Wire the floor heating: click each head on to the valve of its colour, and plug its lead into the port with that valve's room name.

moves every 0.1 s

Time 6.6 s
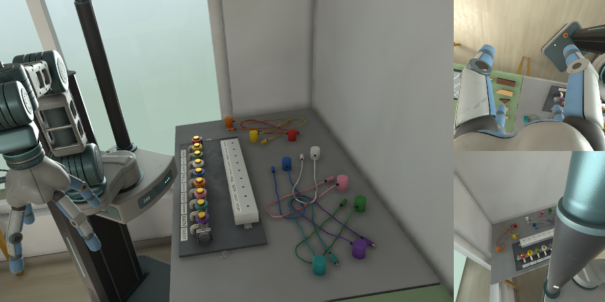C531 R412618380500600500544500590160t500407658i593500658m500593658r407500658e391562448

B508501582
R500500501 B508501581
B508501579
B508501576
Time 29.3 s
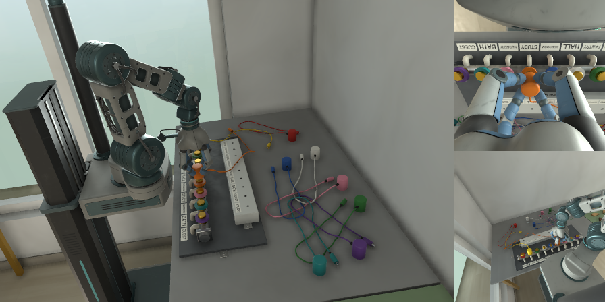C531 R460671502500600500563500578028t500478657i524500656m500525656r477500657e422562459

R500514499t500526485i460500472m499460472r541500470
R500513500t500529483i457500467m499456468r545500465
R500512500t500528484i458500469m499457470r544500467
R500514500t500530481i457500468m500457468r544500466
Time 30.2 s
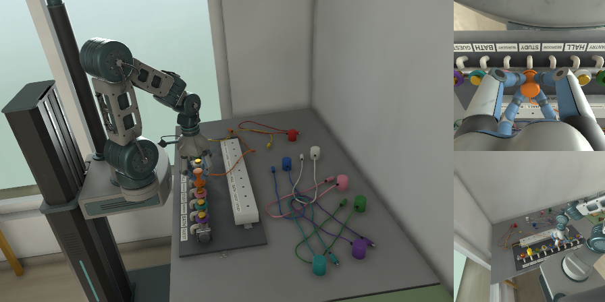C531 R459676501501600500563499577027t500478655i524500656m500524656r478500657e424562463

R500513501t500523487i467500479m500466479r535500477e504502511
R500510501t500507497i489500495m500489495r511500495e501502510
R500506501t500499500i501500500m500501500r499500500e501501506
R501501501t500497500i503500500m500503500r497500500e499500502
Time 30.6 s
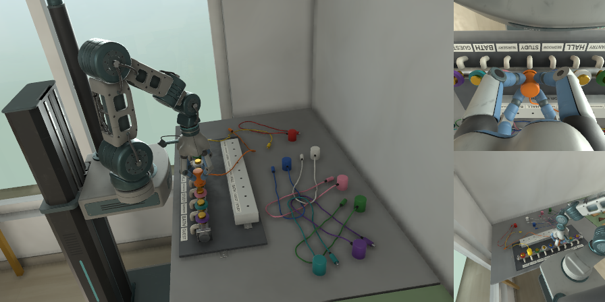C531 R459676501501600500563500577030t500477656i525500656m500525656r476500657e422562463

R502491502500499500500t500495500i505500500m500505500r494500500e495499498
R504480504500498500500t500489501i511500501m500511501r487500500
R511470510500493500500t500488501m500509501r489500500
R519467518500487500500t500490501i506500501m500506501
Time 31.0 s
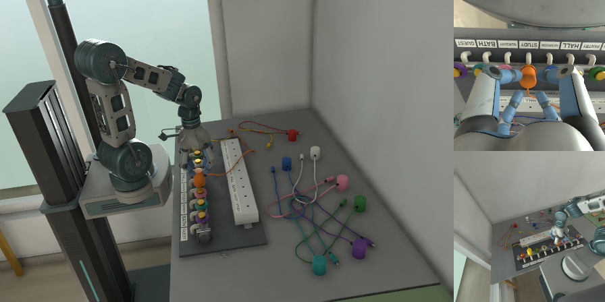C531 R462668503500600500559500580050t500466657i534500657m500534657r466500657e420562461

R531473528500478500500t500497501r498500501
R542482537500470500500t500501500
R549492543500464500500t500502500
R551497546500460500500
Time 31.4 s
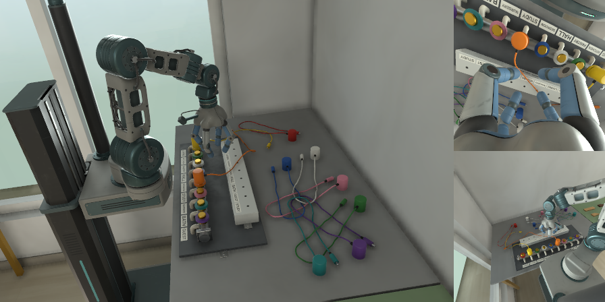C531 R477660518500600500523500597054t500463657i536500657m500536657r464500658e433563471

R551500547500459500500
R552501547500459499500
R553501547500459499500
R552500547500459499500
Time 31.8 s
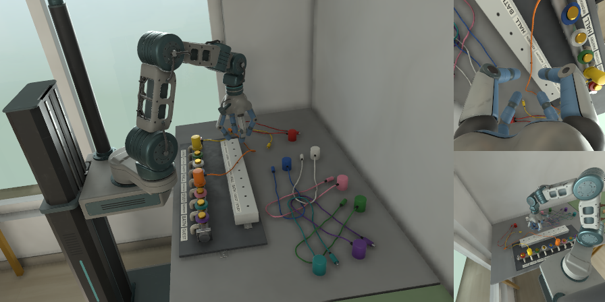C531 R499660538499600500464500593054t500463657i536500657m500536657r464500658e454567490

R552500547500459499500
R552500547501459499500
R552501547501459499500
R552501547501459498500
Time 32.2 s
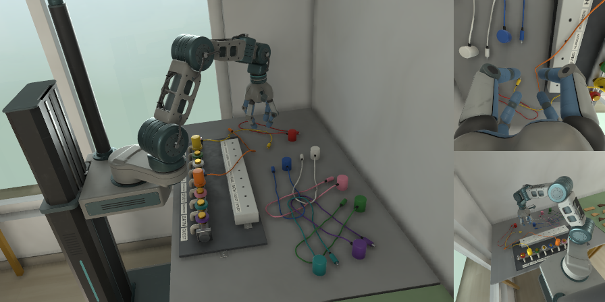C531 R520659558499600500417499556054t500463657i536500657m500536657r464500658e472576509

R552503546501460498500e539533545
R551506545501464499500e540537547
R548516542500471499500e536540548
R544525540500479499500e532544547
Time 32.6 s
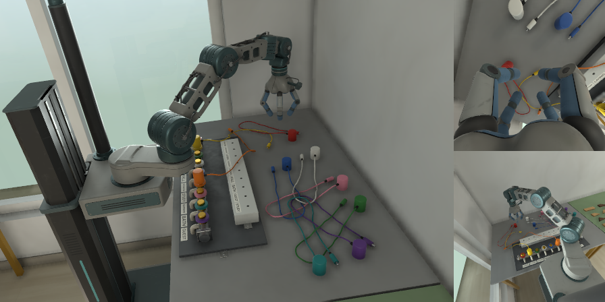C531 R541662578499600500400499508054t500463657i536500657m500536657r464500658e488591530

R535533532500487499500e525542540
R526535524501494498500e517536529
R516528514501498498500
R508518506
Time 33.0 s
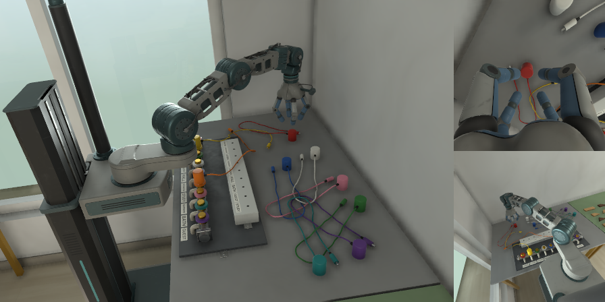C531 R552676589499600500400499495054t500463657i536500657m500536657r464500658e496607543

R503508502
hold
hold
hold
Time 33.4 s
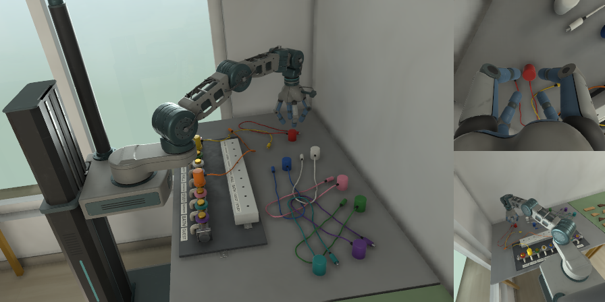C531 R553678589500600500400500495054t500463657i536500657m500536657r464500658e496608544

R501505500
R500510500
R500517500
R500523500
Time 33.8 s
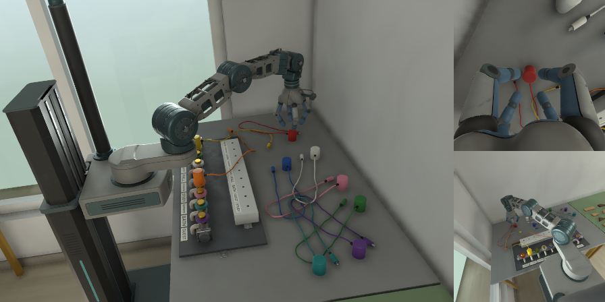C531 R553681589500600500400500495054t500463657i536500657m500536657r464500658e497609544

R500526500
R500524501
R500518500
R500511500
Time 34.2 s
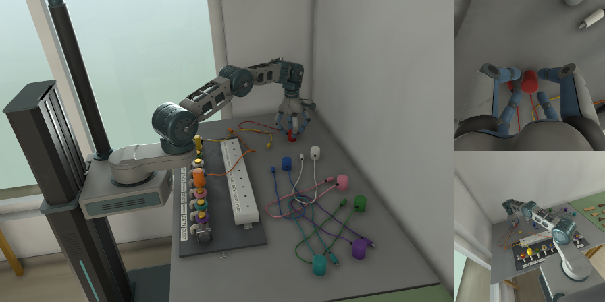C531 R553691589500600500400500495054t500463657i536500657m500536657r464500658e497613544

R500505500
hold
hold
R500500499t500504500i496500500m500496500r506500499
hold
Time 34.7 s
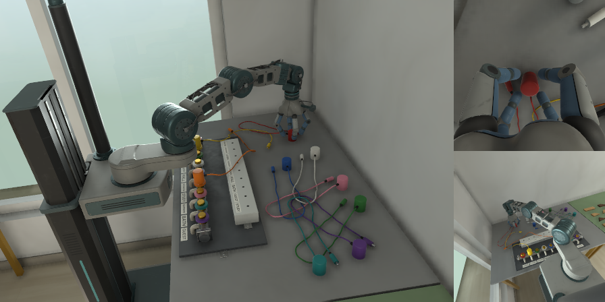C531 R553693589500600500400500495052t500464657i536500657m500535657r465500658e498614544

Rt500504500i496500500m500496500
Rt500504500i496500500m500496500r505500500
Rt500504500i496500500m500496500
Rt500504500i496500500m500496500r504500500
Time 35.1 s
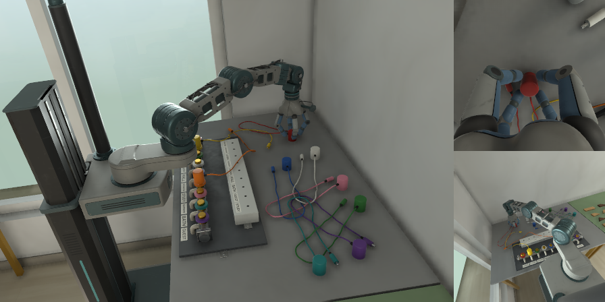C531 R553693589500600500400500495042t500470657i531500657m500530657r471500657e498614544

Rt500504500i496500500m500496500r504500500
Rt500504500i496500500m500496500r504500500
Rt500504500i496500500m500496500r504500500
Rt500504500i496500500m500496500r505500500
